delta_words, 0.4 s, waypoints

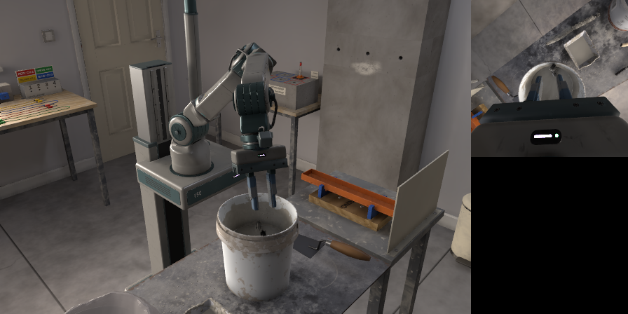R 52 461 750, 9 94 -31, -97 1 -25, 28. Base. Camera 1567, -1 42 91, 100 2 0

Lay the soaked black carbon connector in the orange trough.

R left 5 down 84 near 19 tipaway 10 cw 8 tipleft 3 B500500500
